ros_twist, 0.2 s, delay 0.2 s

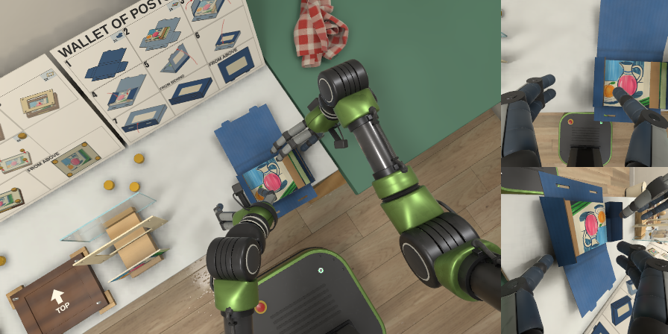R 522 -156 61, -12 70 -70, 7 71 70, 95, tips 0 -56 145, 12 55 147, -12 56 147. L 470 13 78, 45 2 -89, -5 -100 -5, 85, tips 0 52 146, 12 -50 147, -12 -51 146. Base. Camera 386 35 944, 17 -9 -98, -50 -87 0

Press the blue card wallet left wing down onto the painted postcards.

right_twist: {linear: {x: 0.000, y: 0.000, z: 0.000}, angular: {x: 0.00, y: 0.00, z: 0.00}}
right_gripper: {position: 0.095}
right_thumb: {thumb_x: 0.000, thumb_y: 0.000, thumb_z: 0.000}
right_index: {index_x: 0.000, index_y: 0.000, index_z: 0.000}
right_middle: {middle_x: 0.000, middle_y: 0.000, middle_z: 0.000}
left_twist: {linear: {x: 0.000, y: 0.000, z: 0.000}, angular: {x: 0.00, y: 0.00, z: 0.00}}
left_gripper: {position: 0.086}
left_thumb: {thumb_x: 0.000, thumb_y: 0.000, thumb_z: 0.000}
left_index: {index_x: 0.000, index_y: 0.000, index_z: 0.000}
left_middle: {middle_x: 0.000, middle_y: 0.000, middle_z: 0.000}
cmd_vel: {linear: {x: 0.000, y: 0.000}, angular: {z: 0.00}}
